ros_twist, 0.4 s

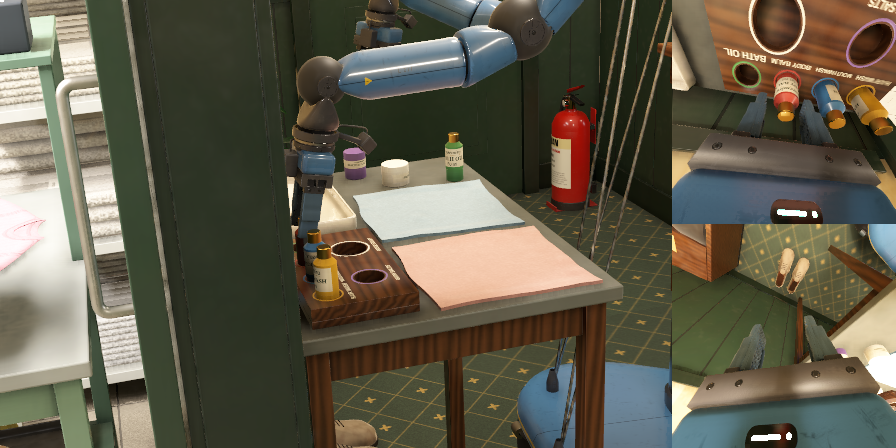R 475 -435 141, 21 0 -98, -67 72 -14, 56. L 690 301 95, 21 2 -98, -13 99 0, 47. Base. Camera 764 1792 649, -8 -93 -35, -99 11 -7

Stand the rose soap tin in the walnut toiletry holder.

right_twist: {linear: {x: 0.000, y: 0.000, z: 0.000}, angular: {x: 0.00, y: 0.00, z: 0.00}}
right_gripper: {position: 0.056}
left_twist: {linear: {x: -0.074, y: -0.155, z: 0.078}, angular: {x: 0.00, y: 0.00, z: 0.00}}
left_gripper: {position: 0.074}
cmd_vel: {linear: {x: 0.000, y: 0.000}, angular: {z: 0.000}}
